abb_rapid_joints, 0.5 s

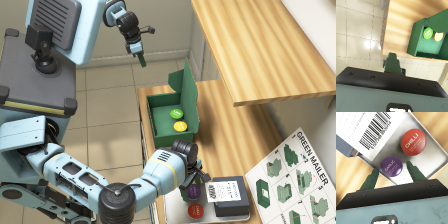R joints 120 52 -106 98 -100 78 -89, 547 -330 32, 15 -14 -98, -67 -74 1, 77. L joints 146 64 -113 124 -84 70 -122, 453 259 155, 26 -17 -95, -5 -99 16, 0. Torso joints 429. Base. Camera 325 -985 1188, 13 67 -73, 98 -18 1
T_ROB_R: MoveAbsJ [120.3,51.7,-106.3,98.3,-99.9,78.3,-89.4], vmax, fine, tool0;
T_ROB_R: g_MoveTo 77.3;
T_ROB_L: MoveAbsJ [145.9,63.7,-113.4,124.4,-83.5,70.5,-122.4], vmax, fine, tool0;
T_ROB_L: g_MoveTo 0.0;
Set_torso [428.6];
Set_base [0.0,0.0,0.0];

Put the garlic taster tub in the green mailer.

T_ROB_R: MoveAbsJ [120.2,51.8,-106.3,98.4,-100.0,78.2,-89.6], vmax, fine, tool0;
T_ROB_R: g_MoveTo 52.3;
